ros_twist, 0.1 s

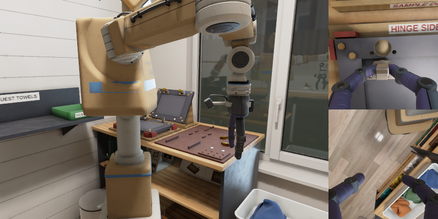R 323 -330 1092, 0 0 -100, 17 99 0, 61, tips 0 -39 146, 0 38 147. L 50 759 953, 12 12 -98, 71 -71 0, 15, tips 0 15 145, 0 -17 146. Base. Camera 90 -879 1310, 7 98 -19, 100 -7 0

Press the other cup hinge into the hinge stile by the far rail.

right_twist: {linear: {x: 0.000, y: 0.000, z: 0.000}, angular: {x: 0.00, y: 0.00, z: 0.00}}
right_gripper: {position: 0.061}
right_thumb: {thumb_x: 0.000, thumb_y: 0.000, thumb_z: 0.000}
right_index: {index_x: 0.000, index_y: 0.000, index_z: 0.000}
left_twist: {linear: {x: 0.024, y: 0.022, z: 0.000}, angular: {x: -0.01, y: 0.00, z: 0.04}}
left_gripper: {position: 0.000}
left_thumb: {thumb_x: 0.000, thumb_y: 0.000, thumb_z: 0.000}
left_index: {index_x: 0.000, index_y: 0.000, index_z: 0.000}
cmd_vel: {linear: {x: 0.000, y: 0.000}, angular: {z: 0.00}}
